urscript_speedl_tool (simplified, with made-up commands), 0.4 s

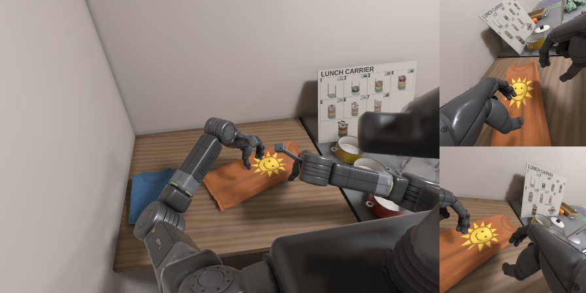R 222 657 550, -21 95 24, 55 -8 83, 46, tips 15 17 124, 24 77 125, 6 78 125, -10 40 66, -21 39 60. L 92 658 604, 18 97 -13, -63 1 -78, 46, tips 15 -16 124, 23 -77 125, 6 -78 126, -10 -40 66, -22 -39 60. Base. Camera 764, -3 69 72, 100 4 0

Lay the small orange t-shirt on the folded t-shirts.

right: speedl(in_tool([0.004, -0.032, 0.006, 0.00, 0.01, 0.33]), a=5)
right: rq_move(133)
right: set_thumb([0.000, 0.000, 0.000])
right: set_index([0.000, 0.000, 0.000])
right: set_middle([0.000, 0.000, 0.000])
right: set_ring([0.000, 0.000, 0.000])
right: set_little([0.000, 0.000, 0.000])
left: speedl(in_tool([-0.004, -0.050, 0.003, -0.10, 0.12, 0.33]), a=5)
left: rq_move(133)
left: set_thumb([0.000, 0.000, 0.000])
left: set_index([0.000, 0.000, 0.000])
left: set_middle([0.000, 0.000, 0.000])
left: set_ring([0.000, 0.000, 0.000])
left: set_little([0.000, 0.000, 0.000])
set_base([0.000, 0.000, 0.000])
